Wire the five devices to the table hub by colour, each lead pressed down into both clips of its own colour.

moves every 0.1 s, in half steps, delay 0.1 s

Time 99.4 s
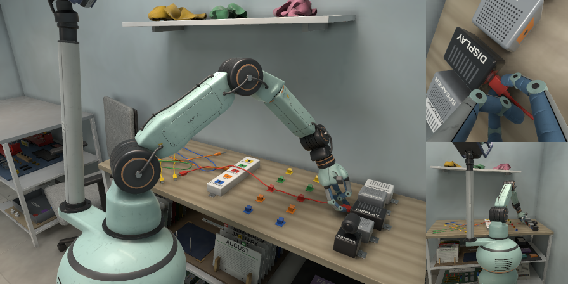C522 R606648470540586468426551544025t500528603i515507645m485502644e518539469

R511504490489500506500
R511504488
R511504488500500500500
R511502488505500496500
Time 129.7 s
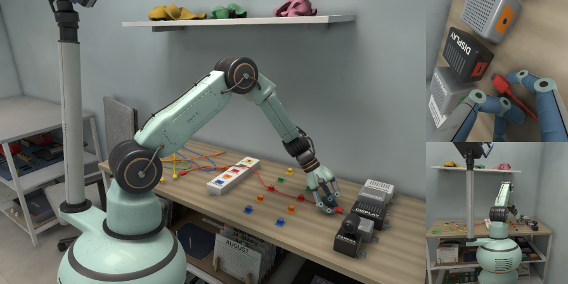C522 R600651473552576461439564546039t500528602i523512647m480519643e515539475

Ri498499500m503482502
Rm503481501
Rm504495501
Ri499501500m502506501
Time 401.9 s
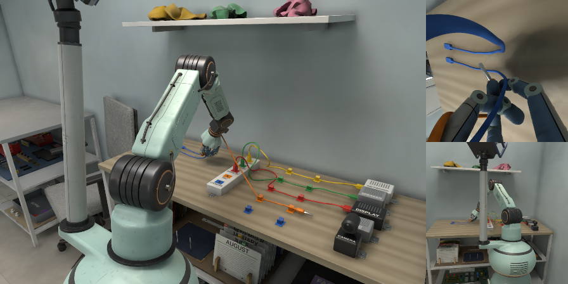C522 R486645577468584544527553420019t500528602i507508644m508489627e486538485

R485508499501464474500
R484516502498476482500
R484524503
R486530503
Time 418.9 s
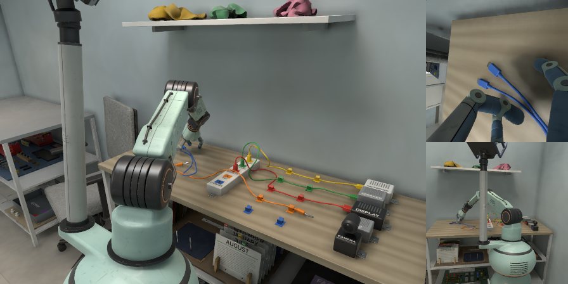C522 R461646612467576556538565434080t500528602i561535647m461523647e473560500

hold
hold
Ri501502500m508495500
Ri495498500m515491501
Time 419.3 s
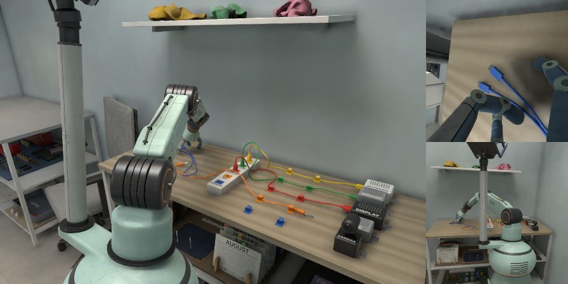C522 R460647614467575557539566436080t500528602i562535647m461523647e472563501

Ri482491502m514491501
Ri483491501m514492499
hold
hold
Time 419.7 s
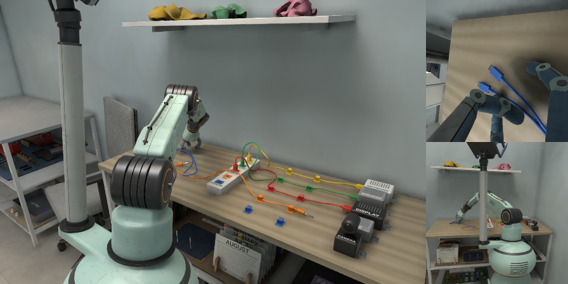C522 R460647614466575557539566436059t500528602i549528648m476514647e472563501

hold
hold
Rm501499500
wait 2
R488498513506504504500
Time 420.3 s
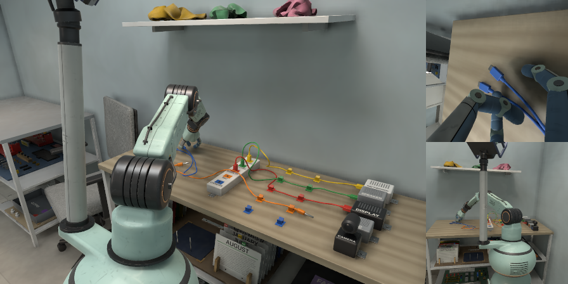C522 R460647614466575557539566436051t500528602i545526648m482510646e473563501

R474498524511508507500
R474506524510508505500
R483516519508504504500
R489520512
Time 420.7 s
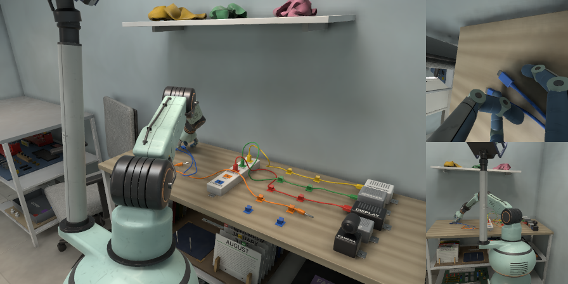C522 R456648619466570563533571438051t500528602i545526648m482510646e471565502

R493520509
R493518505
hold
Rm500501501
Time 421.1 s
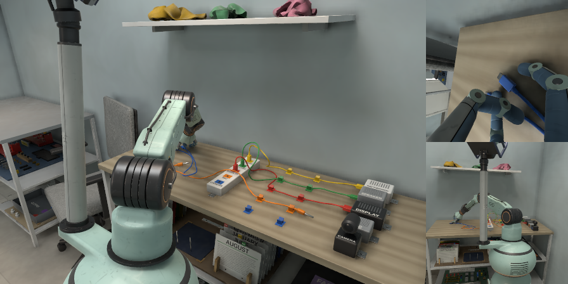C522 R455650620467569564533572439048t500528602i544519647m482510646e470568503

hold
Rm499503502
R494510500m498504502
R492510501m497504502
R487510500m496505502
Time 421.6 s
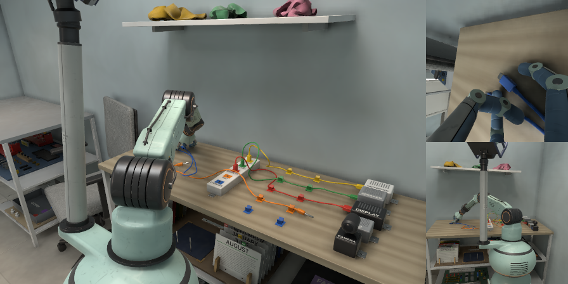C522 R455649620467569564533572439049t500528602i545519647m483511647e469568503

R487512498m496503500
Ri499507501m499499499
Rm501496498
Rm503495498
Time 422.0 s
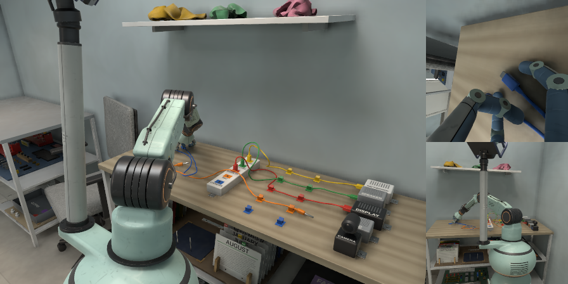C522 R453650620467569564533572439052t500528602i547519647m480513647e469568503

Rm502498499
Ri497507500m509495500
Ri487501500m515492497
Ri478496500m516492495
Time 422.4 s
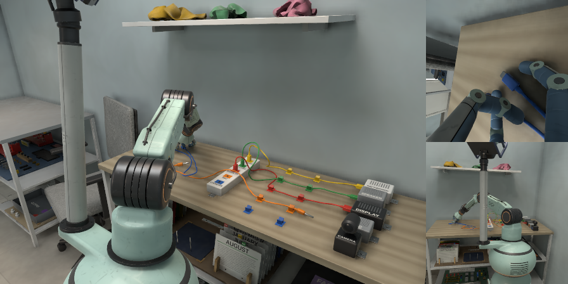C522 R453650620467569564533572439048t500528602i547519646m485508647e469568503

hold
Ri486499500
Ri490500499
Ri490499498
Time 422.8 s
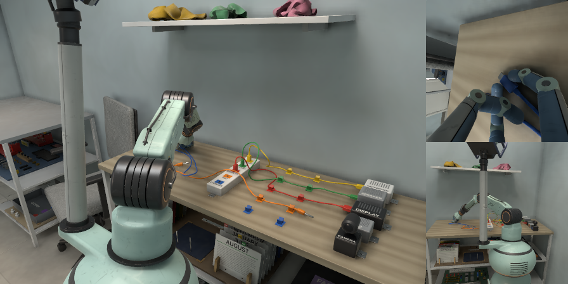C522 R453651620466569564533572439023t500528602i526513646m499501642e469568503

Ri489499498
Ri489498498
Ri492498498
hold
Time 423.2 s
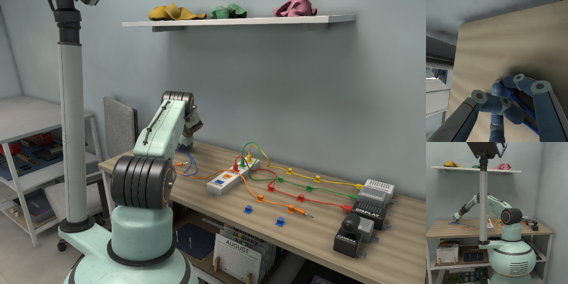C522 R453651620466569564533572439016t500528602i514511644m499501642e469569503

Ri496499499
Ri495499498m500499500
Ri502501500m497502503
Ri510504501m486508503
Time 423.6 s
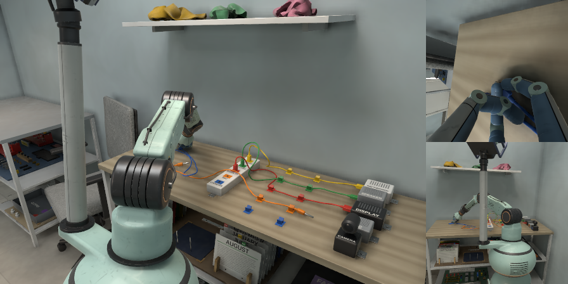C522 R453651620466569564533572439013t500528602i510510643m499500642e469569503

Ri510502502m486508503
Ri507501502m488508501
Rm486511503
Ri501500501m485515505
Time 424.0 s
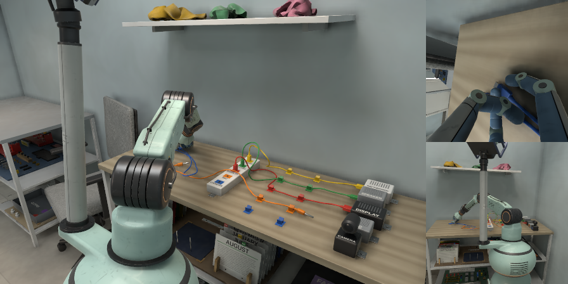C522 R453651620466569564533572439026t500528602i519513645m488504642e469569503

Rm481520507
Rt500500499m482522506
Rm485523505
Rt500500501m490523504
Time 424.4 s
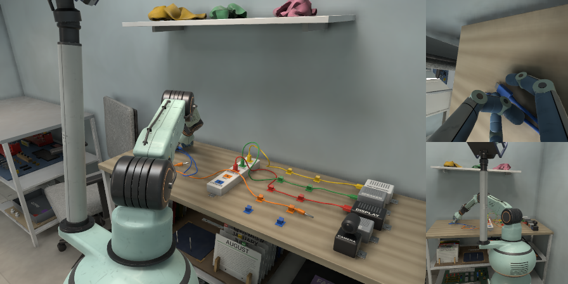C522 R453649620466569564532573439034t500528601i520513645m479509644e469568503

Rm498522504
Rm507510503
Rm509507502
hold
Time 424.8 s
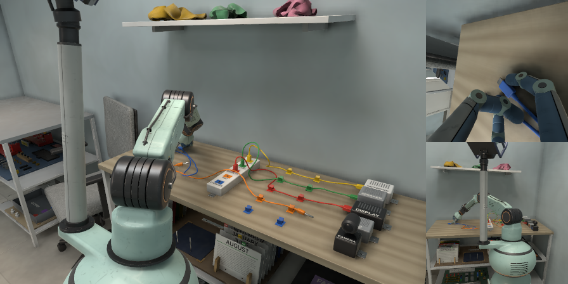C522 R452649619465569563532572439039t500528603i520513646m476518648e469568503

R501502504
R501484504
R503468497m504508501
R506458487m503504501
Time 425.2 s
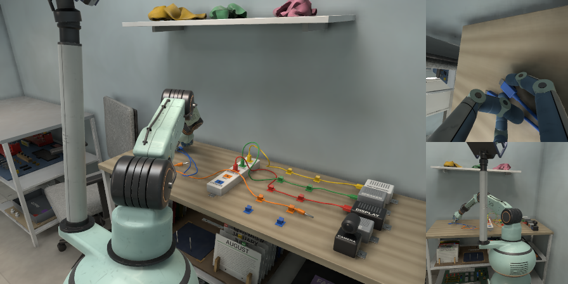C522 R453647620466569563532572439039t500528603i520513646m483524649e469567502

R510460481i500499501
R510472481
R507484485
hold
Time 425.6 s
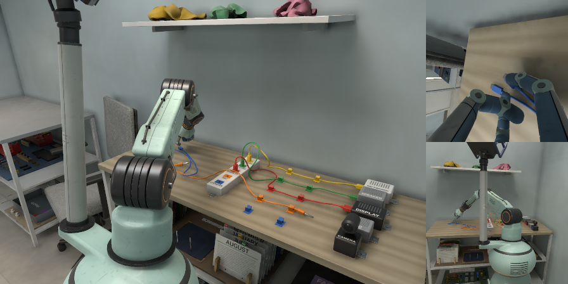C522 R455640616466569564533572439039t500528603i520512646m485527649e470558500

hold
R500500500
hold
R508504493
R524510479
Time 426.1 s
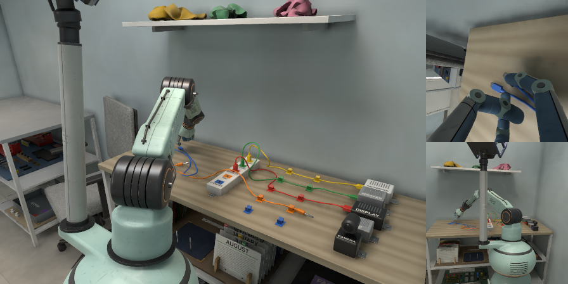C522 R455640615466569564533572439039t500528603i520512646m485527649e470556499

R534514469
R535514466
R526510476
R511506490
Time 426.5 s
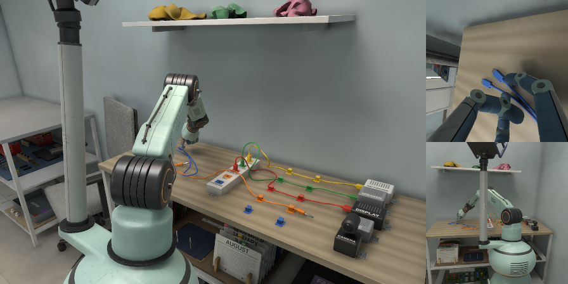C522 R461642610466569564533572439039t500528603i520512646m485527649e474553497

R503502497
hold
hold
R489478512492496496500
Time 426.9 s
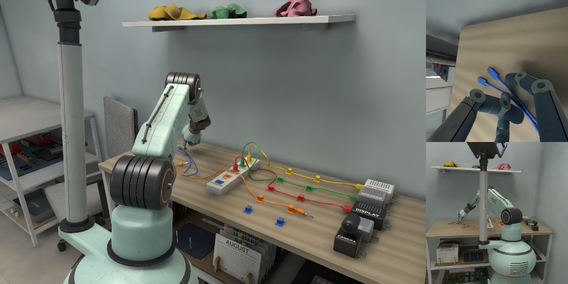C522 R463643608466569564533572439039t500528603i520512646m485527649e475552497

R481462524484494491500
R472470533487496492500
R463490539492498496500
R465508534
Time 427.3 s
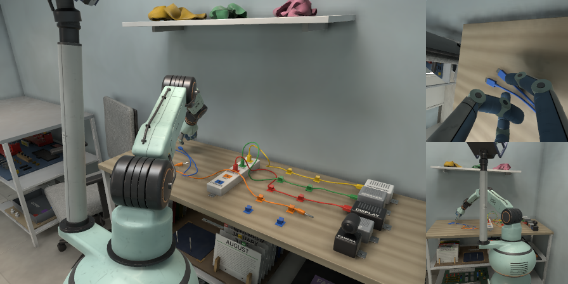C522 R458637614467576556538565434039t500528603i520512646m485527649e472555498

R474522524
R486528514
R494532506
R499534503
